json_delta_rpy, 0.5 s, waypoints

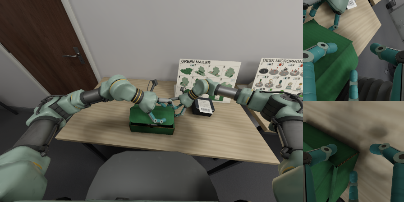R 548 -145 848, 3 54 -84, -32 -79 -52, 70, tips 0 -43 146, 37 21 145, -37 22 146. L 410 -69 1001, 4 -79 -61, -18 -60 78, 70, tips 0 43 146, 37 -21 146, -37 -21 146. Base. Head 1 45. Camera 107 0 1375, 70 1 -71, 1 -100 0

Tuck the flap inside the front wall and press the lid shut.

{"right": {"position": {"x": -5.7, "y": 1.2, "z": -3.4}, "rotation": {"roll": 0.0, "pitch": -0.1, "yaw": -0.1}, "thumb": {"thumb_x": 0.0, "thumb_y": -0.4, "thumb_z": 0.0}, "index": {"index_x": -0.2, "index_y": -0.2, "index_z": 0.1}, "middle": {"middle_x": -0.1, "middle_y": 0.1, "middle_z": 0.0}}, "left": {"position": {"x": 1.2, "y": 0.4, "z": -26.3}, "rotation": {"roll": -0.8, "pitch": -9.6, "yaw": 0.0}, "thumb": {"thumb_x": 0.0, "thumb_y": 0.0, "thumb_z": 0.4}, "index": {"index_x": 0.3, "index_y": -0.2, "index_z": 0.2}, "middle": {"middle_x": -0.4, "middle_y": -0.2, "middle_z": 0.2}}, "base": {"forward": 0.0, "left": 0.1, "turn_left": 0.0}, "head": {"pan": -0.1, "tilt": 0.0}}
